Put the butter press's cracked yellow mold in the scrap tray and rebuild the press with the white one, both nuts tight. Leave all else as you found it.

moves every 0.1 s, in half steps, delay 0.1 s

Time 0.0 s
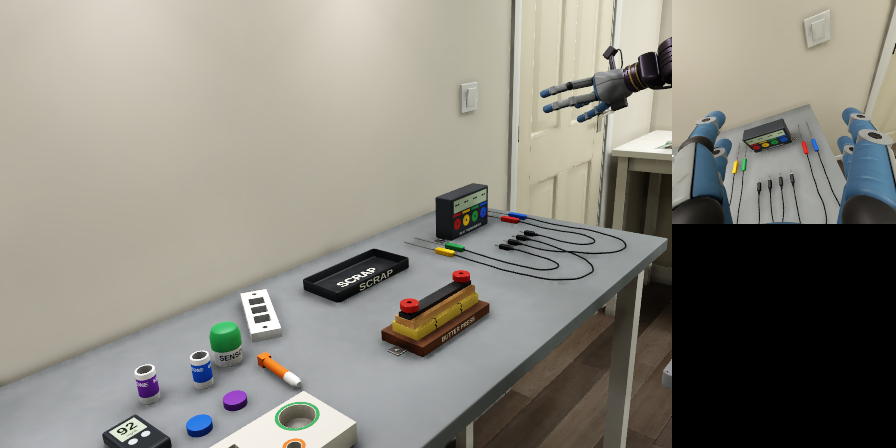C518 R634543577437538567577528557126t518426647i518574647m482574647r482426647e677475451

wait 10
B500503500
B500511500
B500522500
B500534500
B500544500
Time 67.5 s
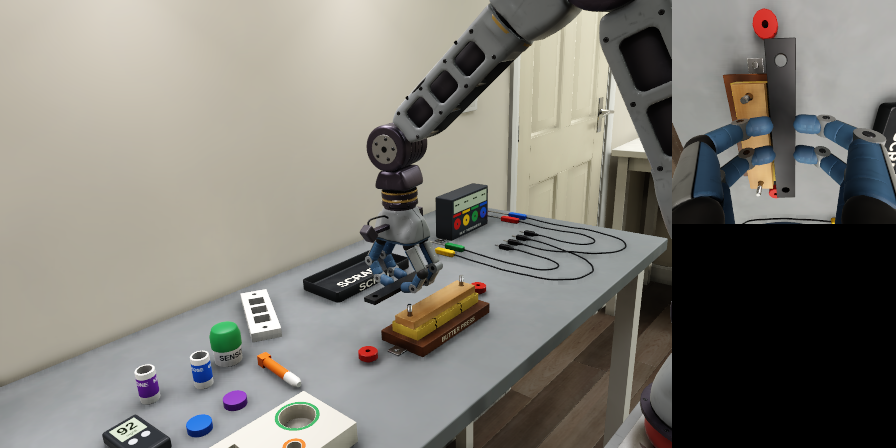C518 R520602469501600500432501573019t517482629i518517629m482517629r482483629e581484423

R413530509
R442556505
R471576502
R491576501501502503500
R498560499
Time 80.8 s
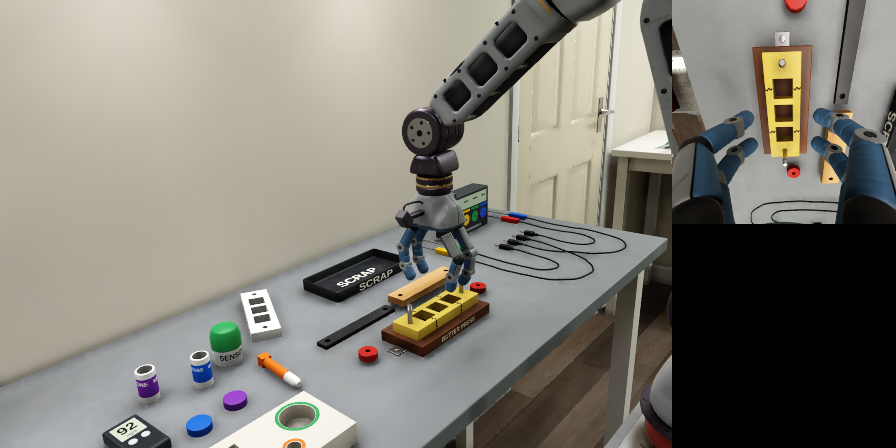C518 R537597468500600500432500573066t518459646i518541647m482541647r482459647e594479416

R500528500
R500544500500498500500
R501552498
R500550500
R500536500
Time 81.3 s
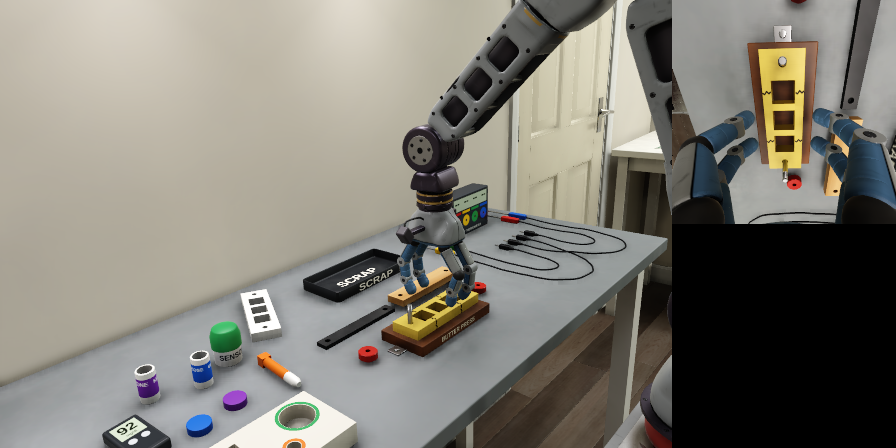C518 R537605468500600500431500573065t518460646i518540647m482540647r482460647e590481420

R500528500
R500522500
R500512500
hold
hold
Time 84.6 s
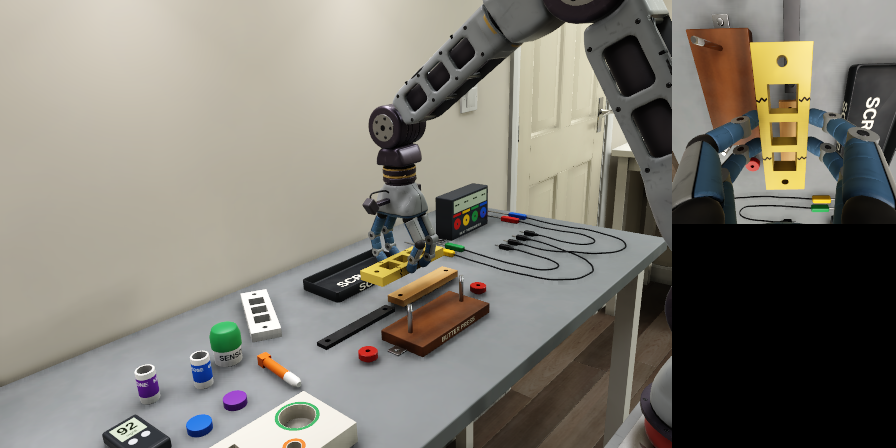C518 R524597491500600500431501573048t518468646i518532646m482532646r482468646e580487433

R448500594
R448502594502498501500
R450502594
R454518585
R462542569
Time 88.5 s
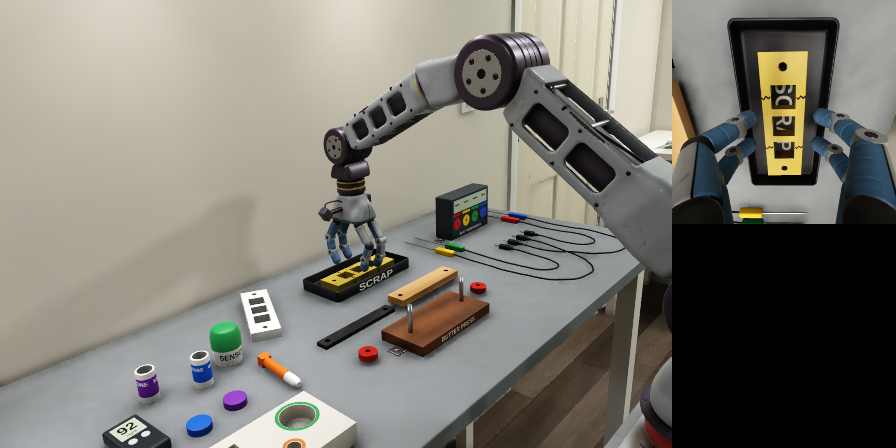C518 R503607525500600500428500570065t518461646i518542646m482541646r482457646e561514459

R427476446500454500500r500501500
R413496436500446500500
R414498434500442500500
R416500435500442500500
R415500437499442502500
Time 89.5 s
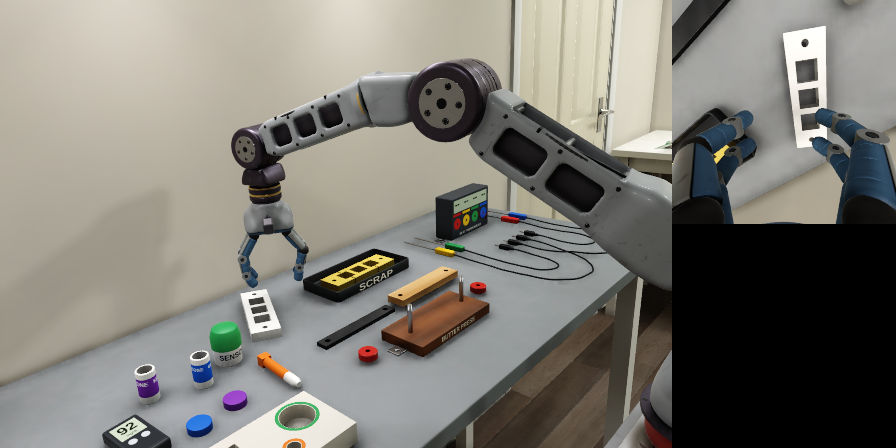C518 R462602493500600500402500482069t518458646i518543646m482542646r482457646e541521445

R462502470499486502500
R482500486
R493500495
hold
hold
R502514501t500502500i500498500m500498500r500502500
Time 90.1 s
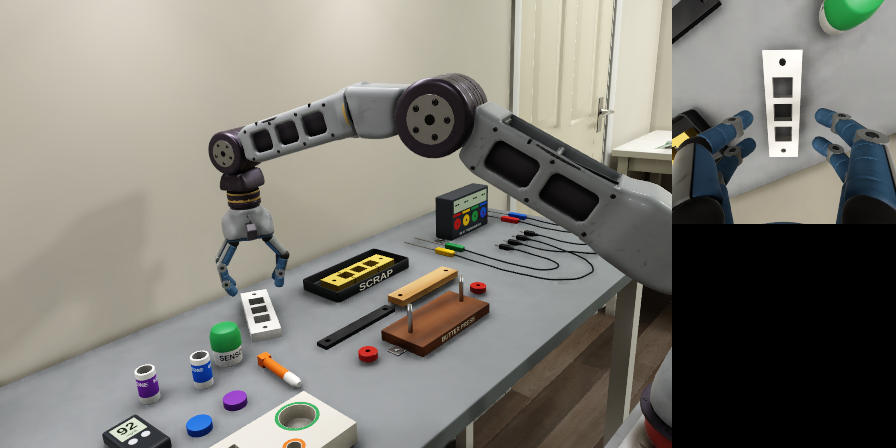C518 R455602488500600500404500473069t518458646i518543646m482542646r482457646e536526442

R503528499t500503500i500496500m500496500r500505500
R503544497500502500500t500509499i500487499m500488499r500513499
R503550497t500501500i500498500m500498500r500502500
R503546499500502500500t500498501i500502501m500502501r500498501
R501534498i500505501
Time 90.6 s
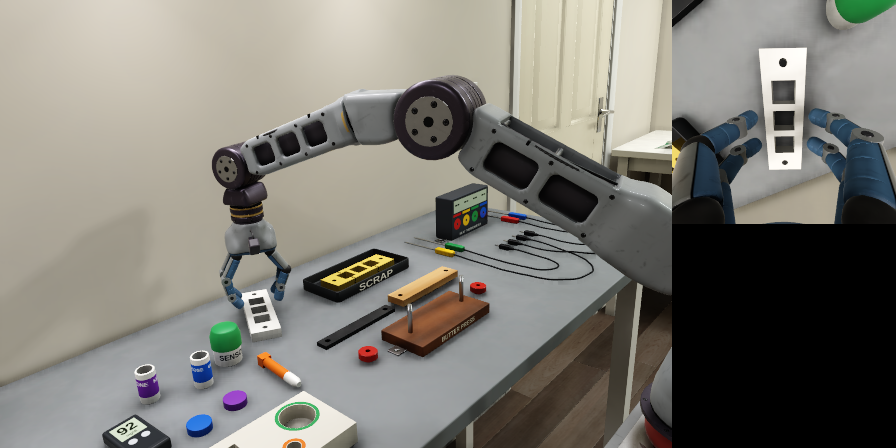C518 R455610487500600500404500474055t518464646i518535646m482534646r482465646e535527442

R501526498
R500522500r500499500
R500512500
R500504500
hold
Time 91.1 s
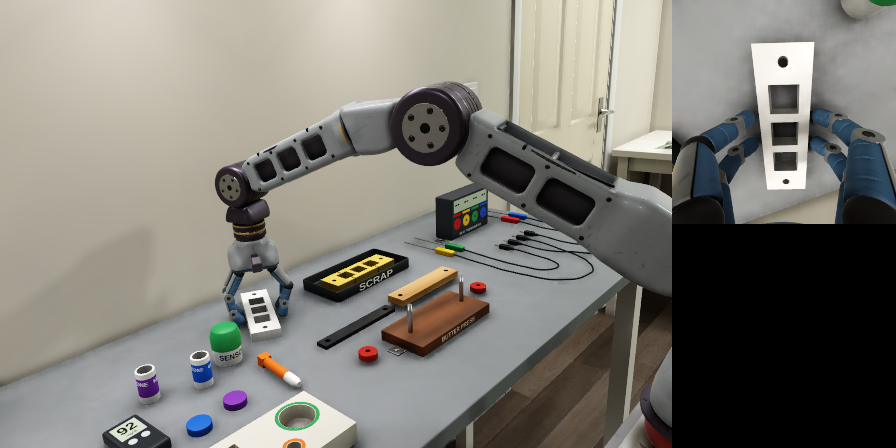C518 R455617487500600500403500474064t518460647i518539647m482539647r482460647e534529443

Rt500504500i500496500m500496500r500504500
Rt500505500i500495500m500495500r500505500
Rt500505500r500505500
Rt500505500i500495500m500495500r500505500
Rt500505500i500495500m500495500r500505500
Rt500510498i500486497m500486497r500514497
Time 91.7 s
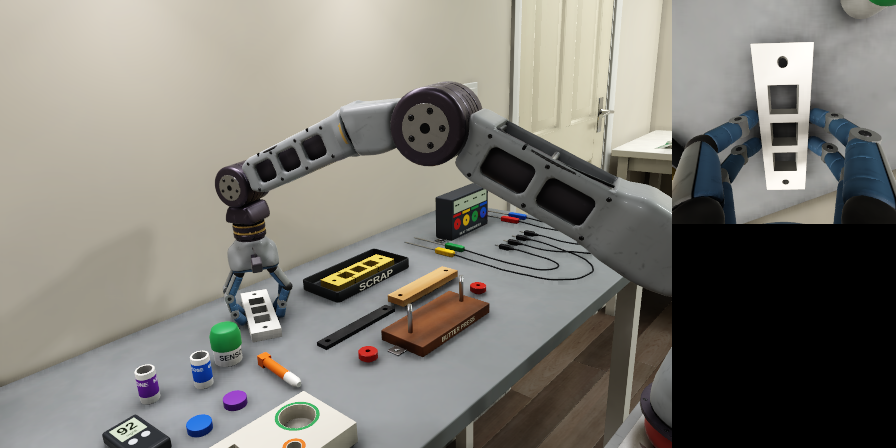C518 R455617487500600500403500474054t518465647i518535647m482535647r482465647e534529443

Rt500520494i500471491m500471491r500529491
Rt500527490i500462485m500462485r500538485
Rt500523492i500467488m500467488r500533488
Rt500519494i500470490m500471490r500528491
Rt500517495i500473492m500473492r500525492
Rt500516496i500475493m500475493r500524494
Ri500476493m500476493r500523494
R500488500t500515496r500522494
R500470500m500477494
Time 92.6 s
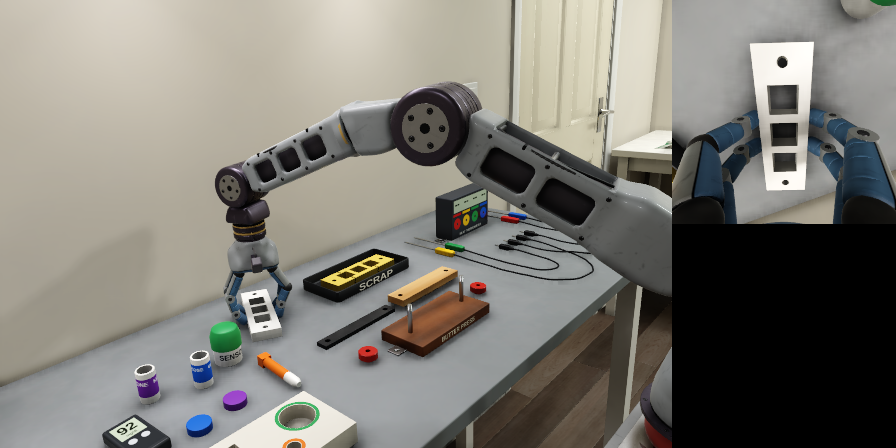C518 R455617487500600500403500474048t518468646i518532646m482532646r482468646e534529443

R507444498
R519420495500502500500
R543416489500510500500
R571438483500520500500
R588466478501528498500
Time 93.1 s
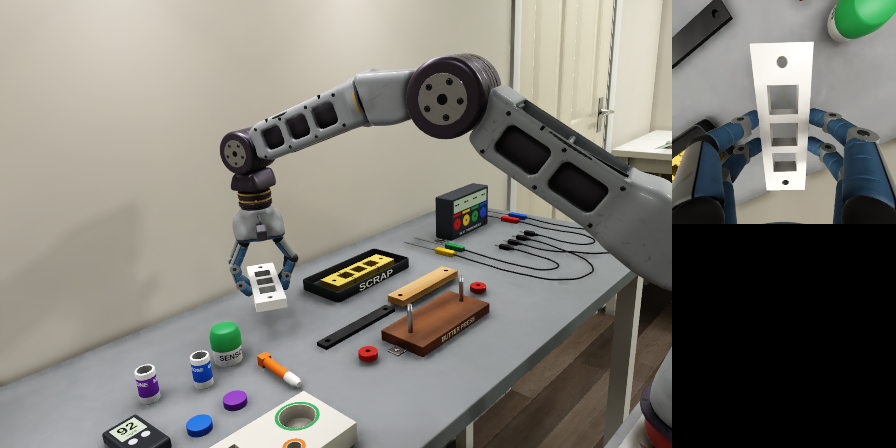C518 R462601486500600500402500479048t518468646i518532646m482532646r482468646e540519440

R589486477501534498500
R586496478500538500500
R585498480500538500500
R585498480498538499500
R583500479498538499500
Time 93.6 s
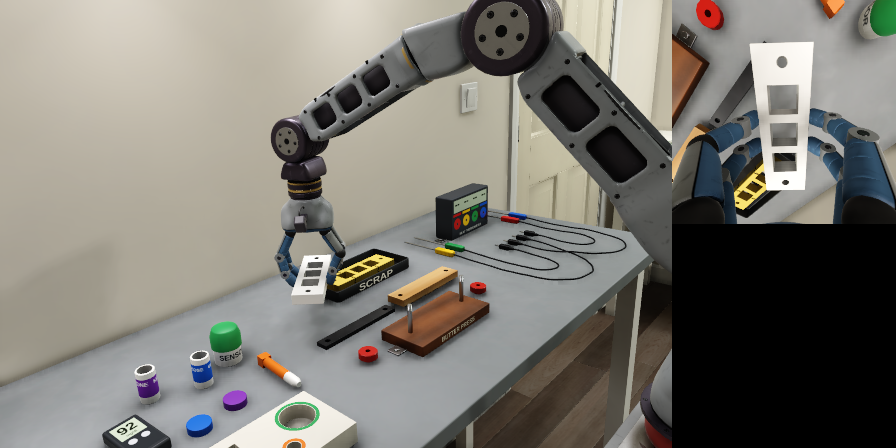C518 R485598480499600500401499511048t518468646i518532646m482532646r482468646e557500434

R583498479500538500500
R583498479501538498500
R583498479499538497500
R583500479498538499500
R585498480500538500500
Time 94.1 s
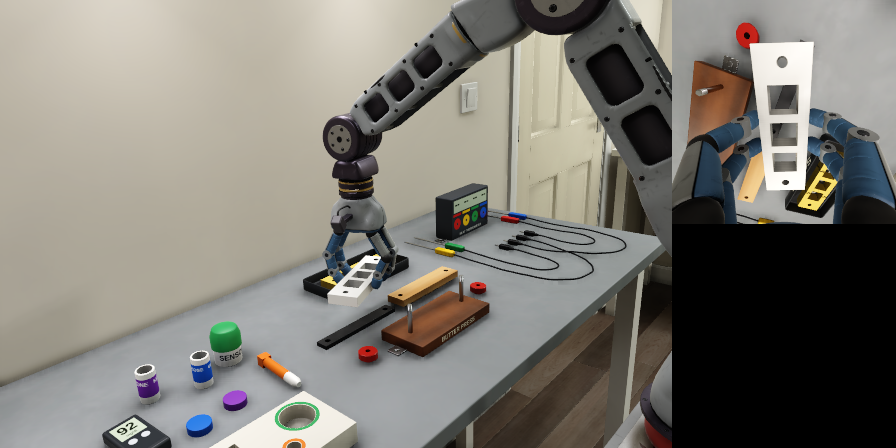C518 R507598475500600500411500545048t518468646i518532646m482532646r482468646e572489428

R585498480501538498500
R586498478501536498500
R589500477500530500500
R583498479498522499500
R562498485498512499500
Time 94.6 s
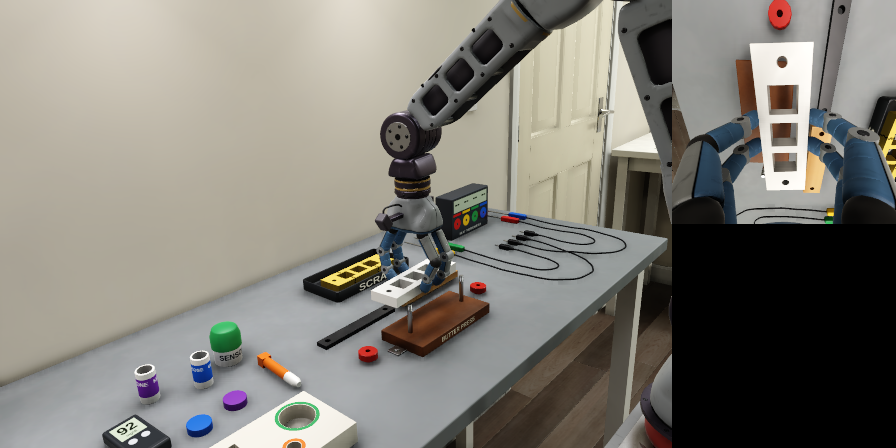C518 R530598469499600500429499570048t518468646i518532646m482532646r482468646e588481420

R536498490501506498500
R517500496501502498500
hold
hold
hold
R498508499
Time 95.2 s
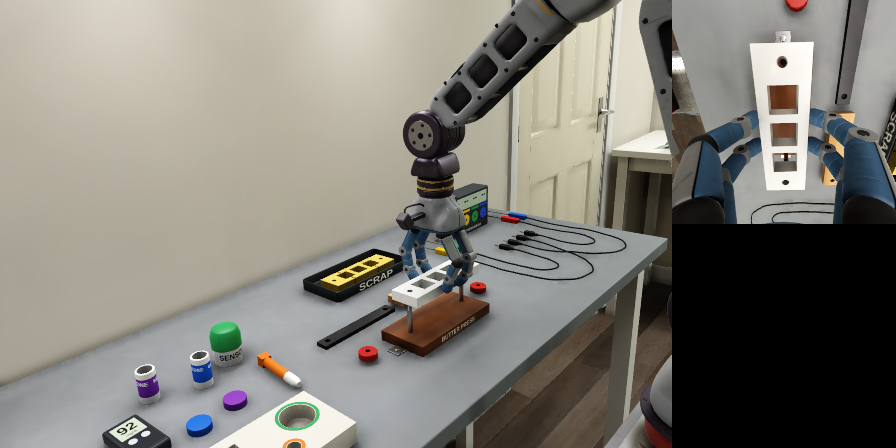C518 R537598467500600500432500573048t518468646i518532646m482532646r482468646e593479416

R498514499
R498520499
R500518500
R500518500
R500516500
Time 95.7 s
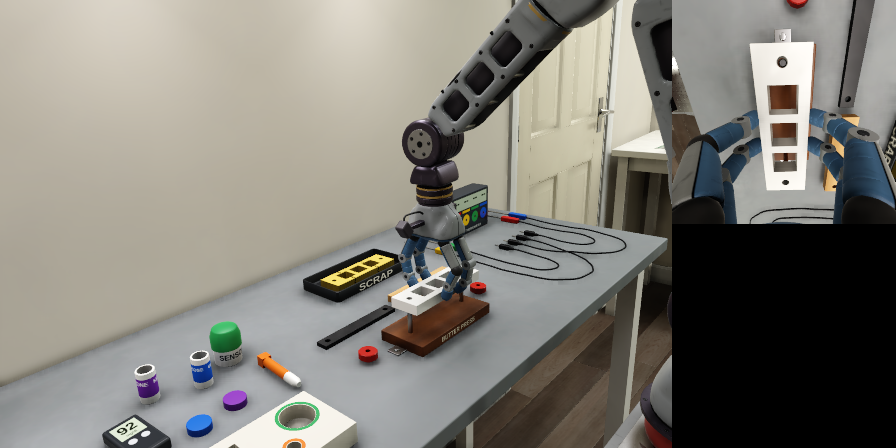C518 R537602467500600500432500573048t518468646i518532646m482532646r482468646e591480418

hold
hold
hold
hold
R500512500
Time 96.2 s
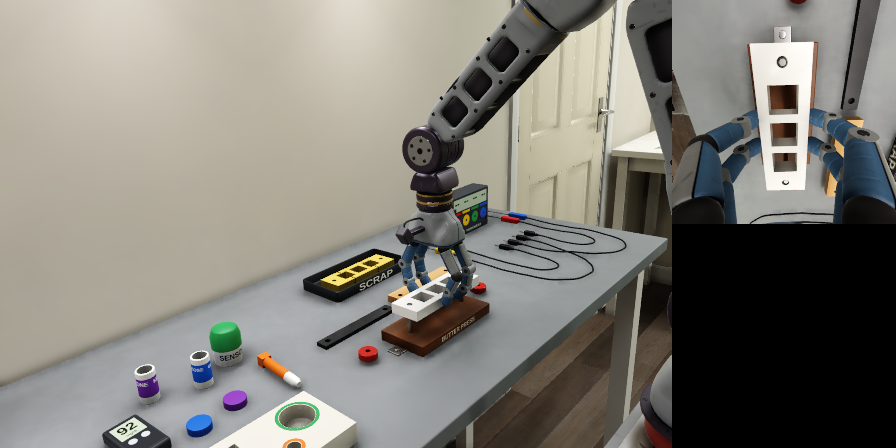C518 R537604467500600500432500573048t518468646i518532646m482532646r482468646e590480419

R500524500
R500534500
R500536500
R500530500
R500518500t500512498i500482496m500482496r500518496
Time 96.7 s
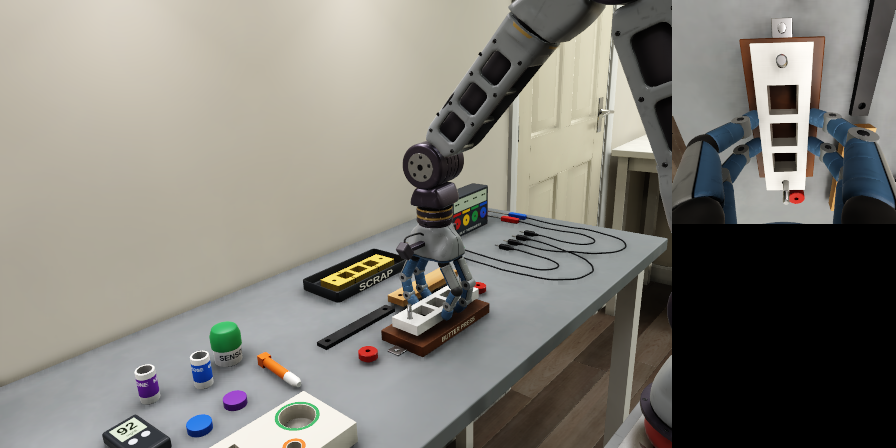C518 R537611467500600500432500573048t518468646i518532646m482532646r482468646e587482422

R500510500t500504499i500494499m500494499r500506499
Rt500499500i500501500m500501500r500499500
hold
Ri500501500m500501500
Rt500499500r500499500
Rt500497500i500502500m500503500r500497500
Rt500493500i500506500m500506500r500493500
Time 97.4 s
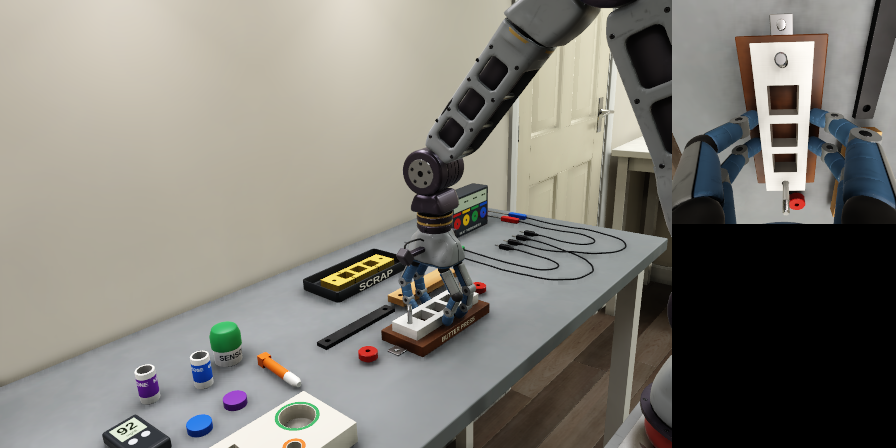C518 R537613467500600500432500573053t518466646i518535646m482535646r482466646e586483423

Rr500494500
Rt500497500i500504500r500496500
Rm500501500r500499500
hold
hold
R500480500t500503500i500497500m500497500r500503500
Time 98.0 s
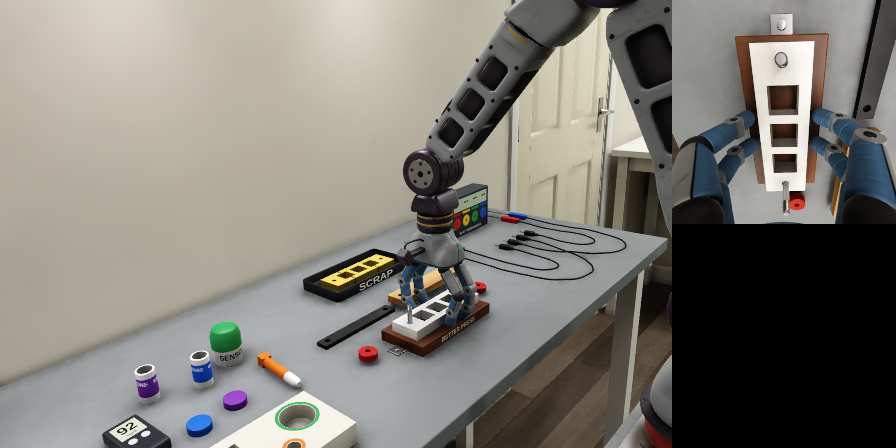C518 R537613467500600500432500573064t518460646i518540646m482540646r482460646e586483423

R499458502t500505500i500493500m500493500r500507500
R500432511t500516498i500478496m500478496r500522496
R501420526t500501500i500499500m500499500r500501500
R502432556i500504501m500504501r500496501
R499460585t500493501
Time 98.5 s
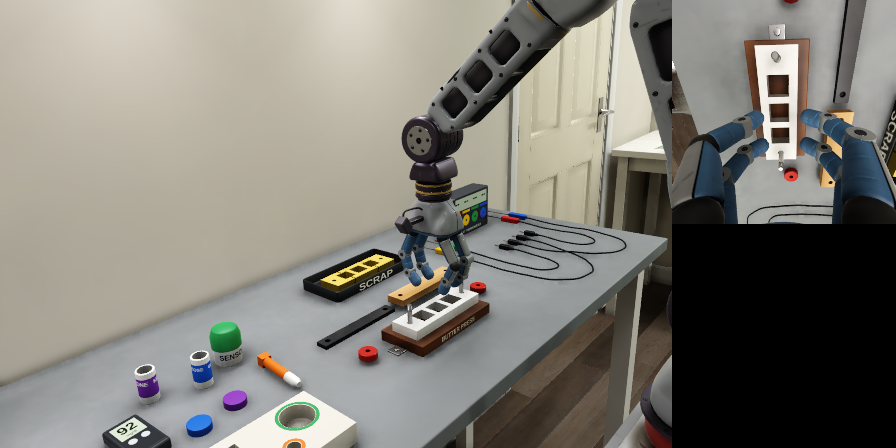C518 R537598471500600500432500573044t518469646i518529645m482529645r482471645e592480419

R500484605
R501496608m500501500r500499500
R501510603
R499520590
R501530558
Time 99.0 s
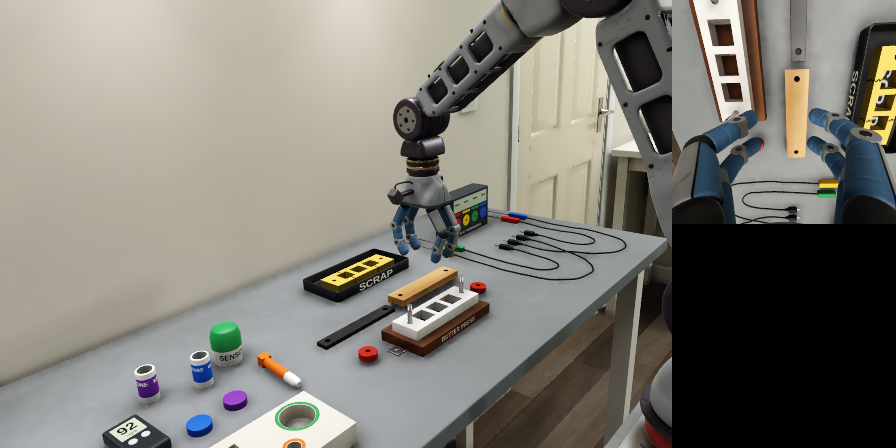C518 R537596498500600500432500573056t518464646i518536647m482536647r482464647e587485432

R501534526
R500522506
hold
hold
R501512498t500502500i500498500m500498500r500502500
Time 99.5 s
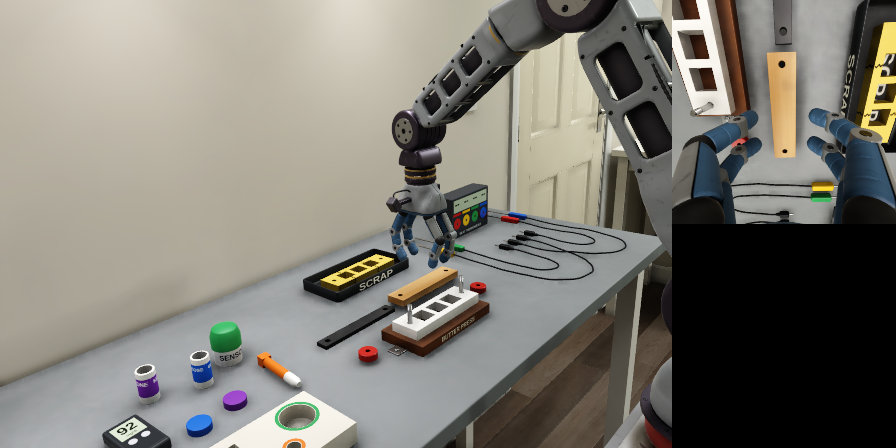C518 R537601503500600500432500573056t518464646i518536647m482536647r482464647e584489439

R501526498t500503500i500495499m500495499r500505499
R501542498500498500500t500508499i500488498m500488498r500512498
R502550501t500502500i500497500m500497500r500502500
R502544501t500499500i500503500m500503500r500497500
R500534500i500506501m500506501r500494501
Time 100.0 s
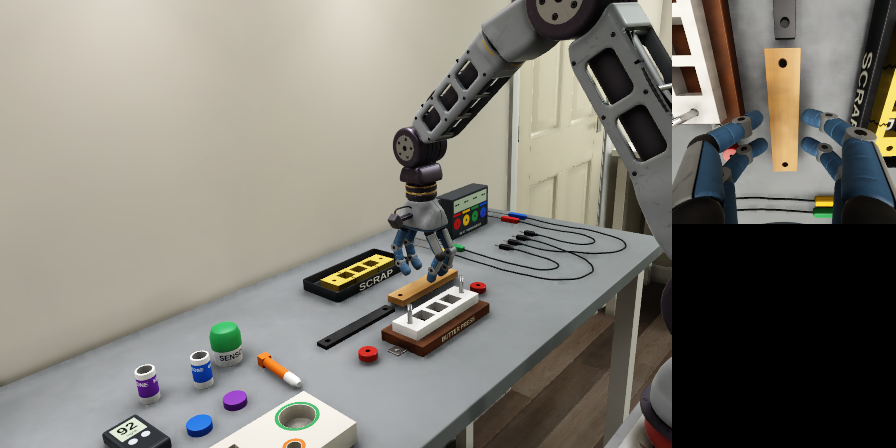C518 R537610503500600500431500573044t518469646i518529646m482529646r482471646e582491442

R500526500
R500522500
hold
R500504500
hold
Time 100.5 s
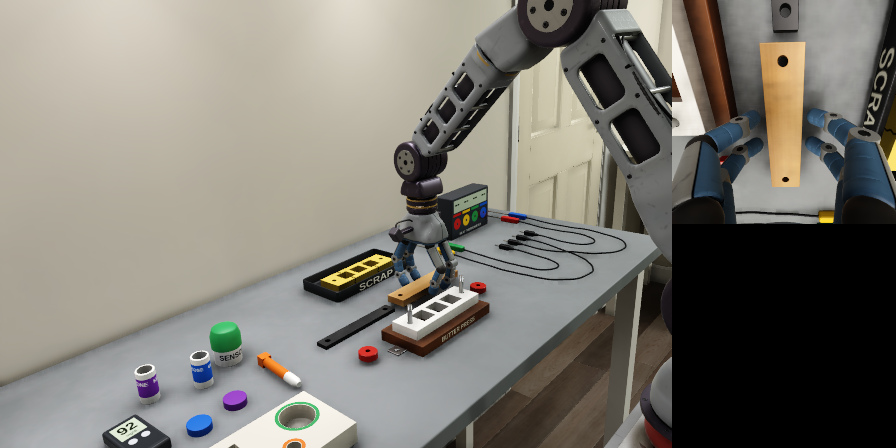C518 R537615503500600500431500573051t518467646i518534647m482533647r482466647e580493445

Rt500503500i500496500m500497500r500503500
Rt500506500i500493500m500493500r500507500
Rt500510500i500490500m500490500r500510500
Rt500505500i500493499m500493499r500507499
Rt500516495i500476492m500476492r500524492
Rt500528488i500460480m500460480r500540480
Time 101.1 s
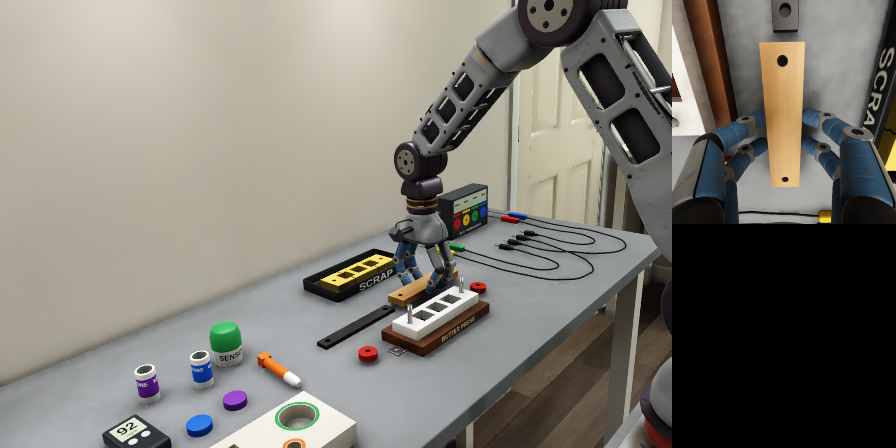C518 R537616503500600500431500573037t518474647i518527647m482527647r482473647e580493445

Rt500533483i500455474m500455474r500546474
Rt500531485i500457477m500457477r500543477
Rt501529487i500459479m500459479r500541479
Rr500540479
Rt500528488m500460480r500540480
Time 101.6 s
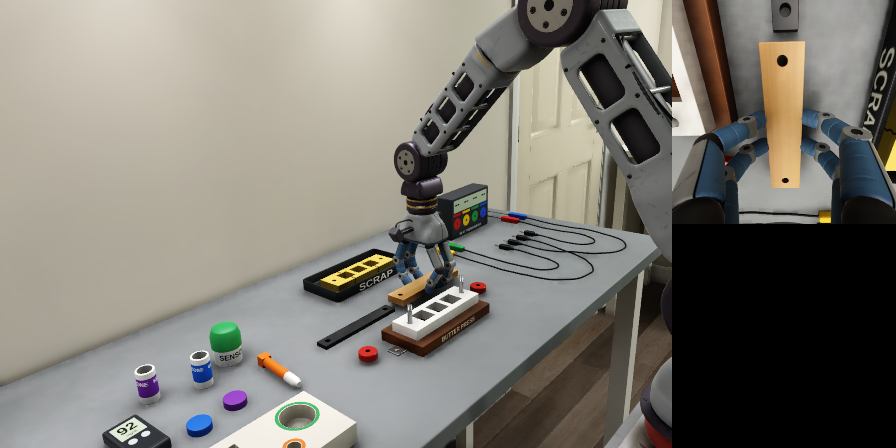C518 R537616503500600500431500573033t518476645i518525646m482525646r482476646e580493445

R500488500t500527488i500460480r500539480
R500470500
R500442496
R499416487
R499406465
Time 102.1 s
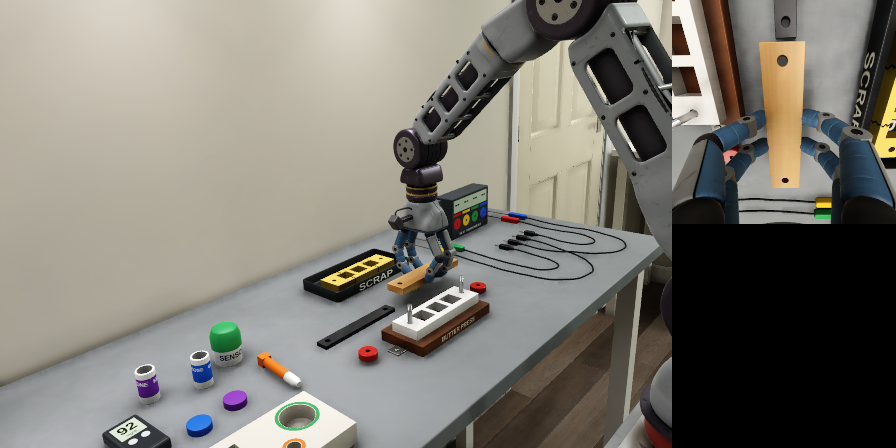C518 R537607503500600500431500573033t518476645i518525646m482525646r482475646e582491442

R501418438
R501444410
R500472395
R500494390498502499500
R500508395
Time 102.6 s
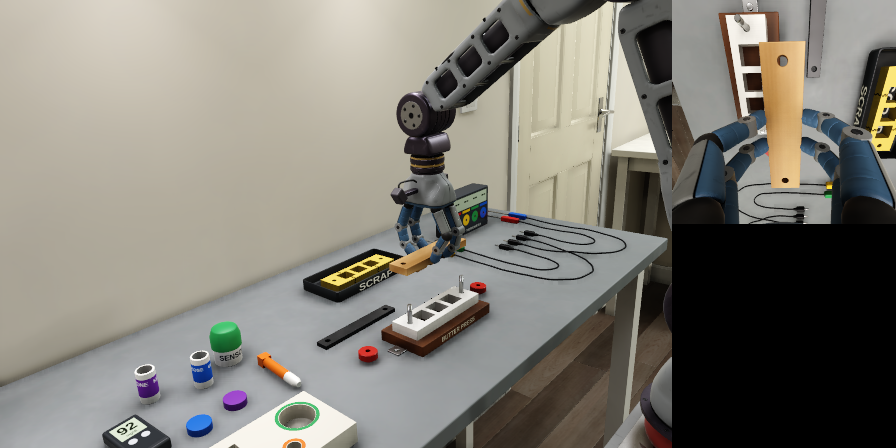C518 R537592482500600501431500573033t518476645i518525646m482525646r482475646e591481424

R500522418
R500534455
R499532485
hold
R500502500
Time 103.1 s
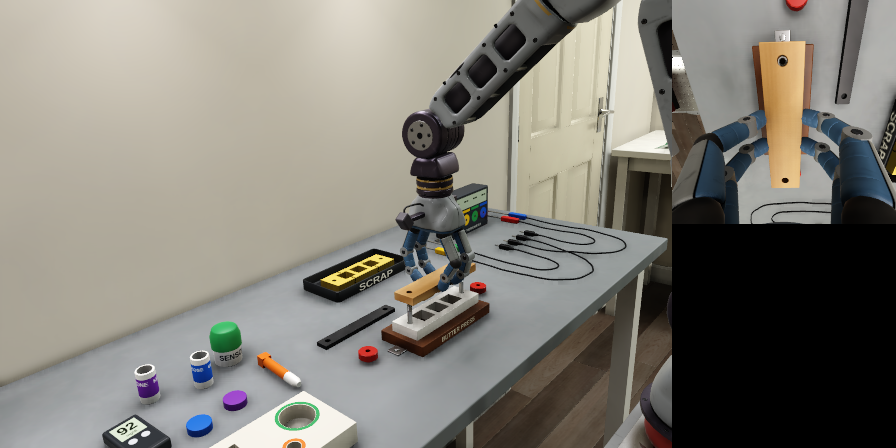C518 R537598468500600500432500573033t518476645i518525646m482525646r482475646e593479417

hold
R500500500
R500504500
R500512500500498500500
R500518500
R500520500
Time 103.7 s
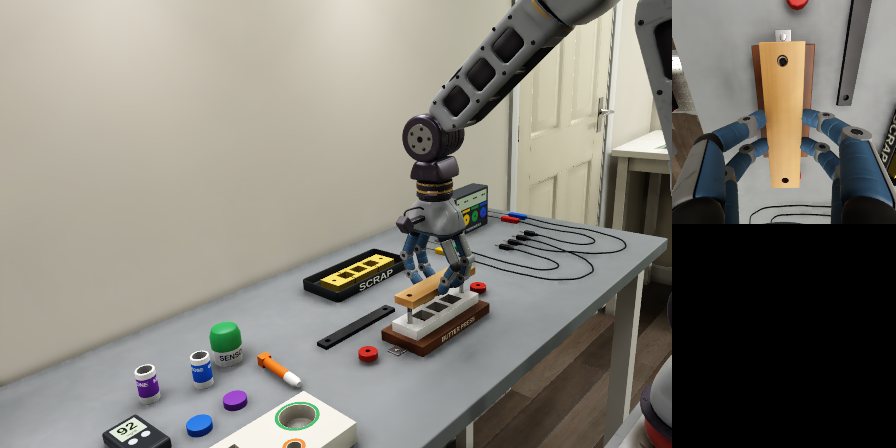C518 R537600468500600500431500573033t518476645i518525646m482525646r482475646e592480417

R500520500
R500518500
R500512500
R500506500
hold
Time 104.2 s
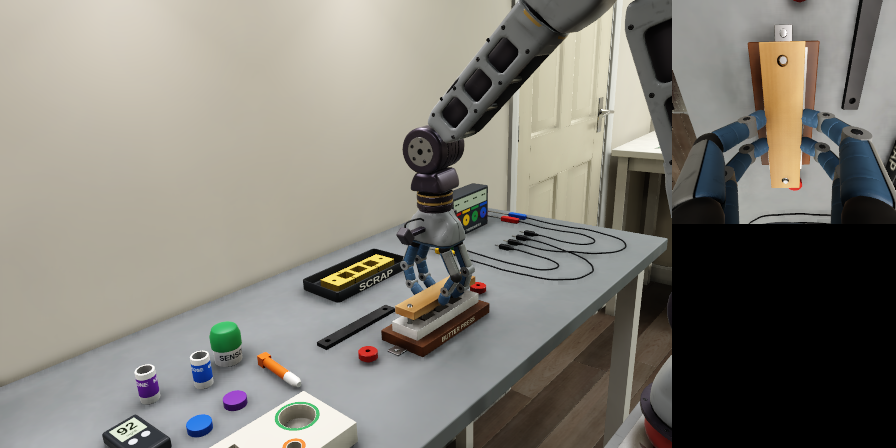C518 R537604468500600500431500573033t518476645i518525646m482525646r482475646e590481419

hold
hold
R498510499
R498518499m501461481r501539481
R500522500
R502516501
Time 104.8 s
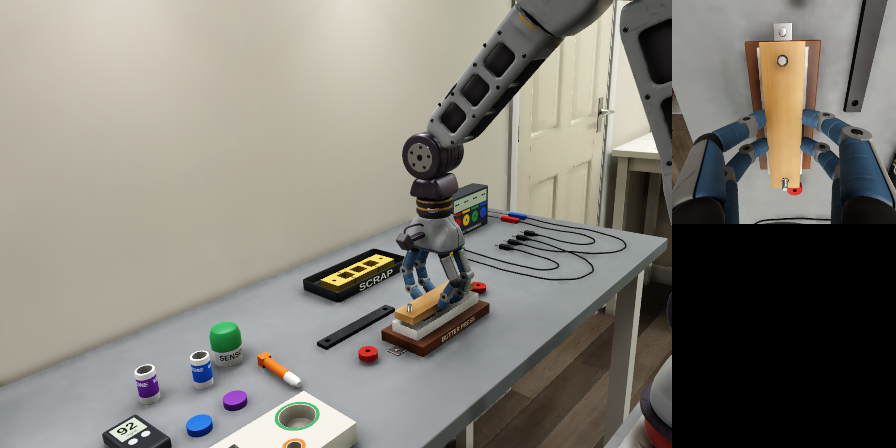C518 R537607467500600500431500573033t518476645i518525646m482525646r482475646e589481420

R500510500
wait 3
Rt500519493i501464484m501464484r501535484
Rt500507500i501483497m501483497r501517497
Rt500481506i500509505m500509505r500490505
Rt500461504i500542503m500542503r500458503
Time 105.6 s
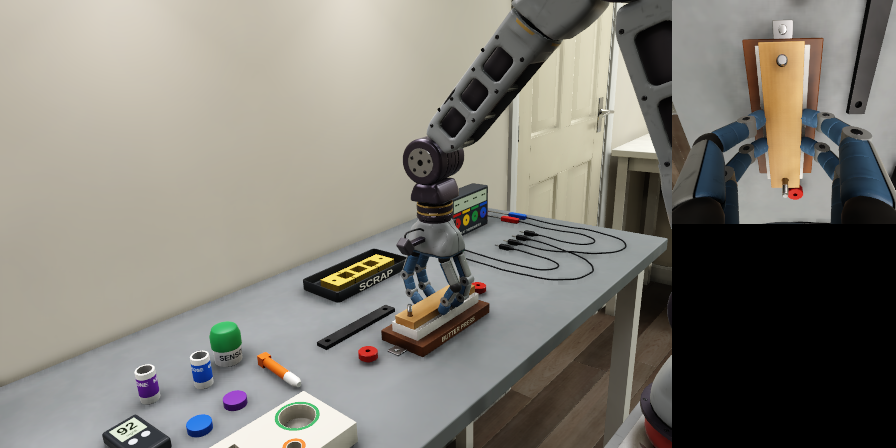C518 R537608467500600500431500573035t518474647i518525646m482525646r482474647e588482421

Rt500456499r500460501
R500506500500500500500t500469496i500536498m500536498r500467497
Rt500485496i500519495m500519495r500481495
Rt500496499
Rt500498499m500506498r500494498
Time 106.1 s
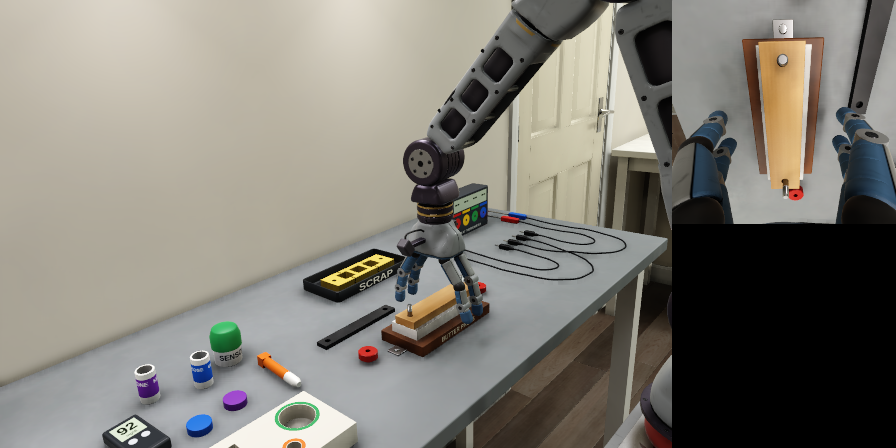C518 R537609467500600500431500573126t518427647i518570648m482570648r482430648e588482421

Rt500498499i500503499
Rt500499500
R500494500t500506500i500497500m500497500r500503500
R500478500t500510500i500493500m500493500r500507500
R491462501t500512500i500490500m500490500r500509500
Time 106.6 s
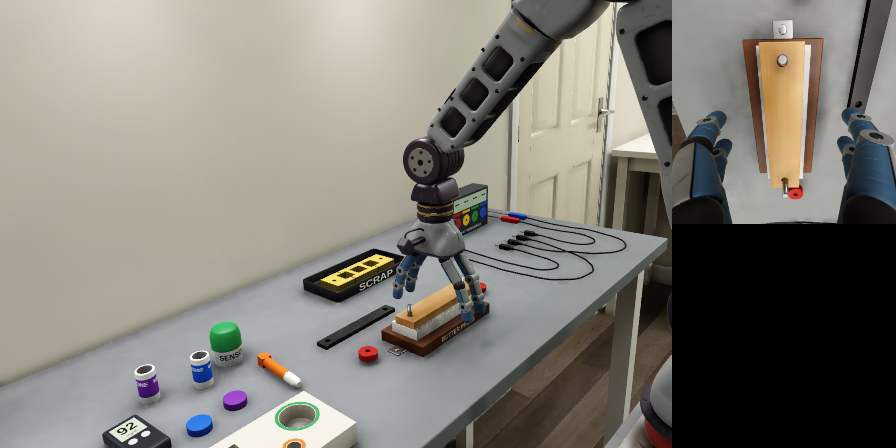C518 R537608467500600500431500573126t518430647i518572647m482572647r482428647e588481421

R471452504t500510500i500490500m500490500r500510500
R444456506t500507500i500490500m500490500r500510500
R417474509t500505500i500489500m500489500r500511500
R399494510t500504500i500489500m500489500r500511500
R393502510t500505500i500489500m500489500r500512500
